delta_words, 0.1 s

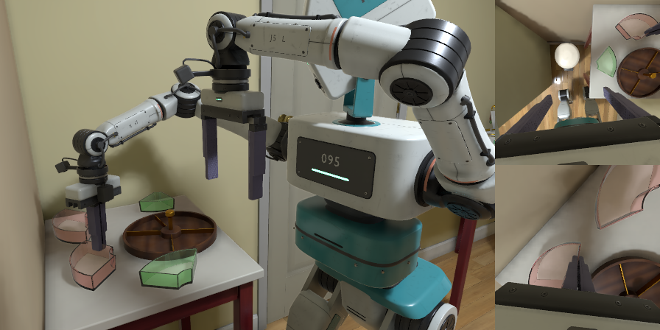R -372 435 786, -2 100 -5, 38 5 92, 3. L -29 209 614, 0 100 0, -61 0 79, 128. Base. Camera 471, 0 28 96, 100 0 0

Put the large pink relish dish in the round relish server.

R right 1 up 8 away 1 close 3
